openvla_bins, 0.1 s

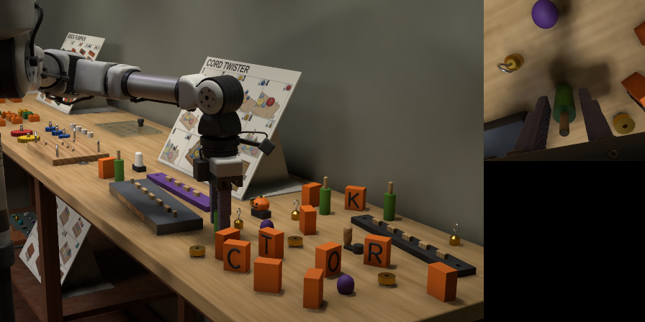R -38 105 1277, 0 97 23, 34 22 -92, 33. Base. Camera 434, 0 -97 -23

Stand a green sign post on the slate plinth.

128 128 128 128 128 128 78 128 128 128
